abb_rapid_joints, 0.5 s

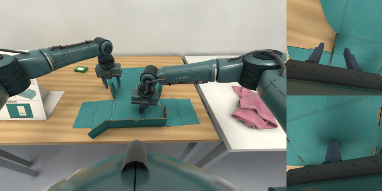R joints 87 19 -105 92 -91 65 -106, 450 -11 15, 1 16 -99, -2 -99 -16, 0. L joints 87 20 -97 61 92 -82 40, 582 132 63, 0 -1 -100, -2 -100 1, 55. Torso joints 351. Base. Head -3 47. Camera 106 -4 480, 69 -3 -72, -5 -100 0
T_ROB_R: MoveAbsJ [86.8,19.4,-105.4,91.8,-91.4,64.7,-106.4], vmax, fine, tool0;
T_ROB_R: g_MoveTo 0.0;
T_ROB_L: MoveAbsJ [87.5,20.0,-97.0,61.4,92.1,-81.6,40.5], vmax, fine, tool0;
T_ROB_L: g_MoveTo 55.3;
Set_torso [351.5];
Set_base [0.0,0.0,0.0];
Set_head [-2.8,46.5];

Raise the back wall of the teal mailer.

T_ROB_R: MoveAbsJ [85.6,19.0,-106.1,90.9,-92.2,63.7,-106.7], vmax, fine, tool0;
T_ROB_L: MoveAbsJ [87.4,19.9,-96.9,61.1,92.0,-81.5,40.3], vmax, fine, tool0;
T_ROB_L: g_MoveTo 47.8;
Set_torso [350.3];
Set_head [-2.9,46.5];
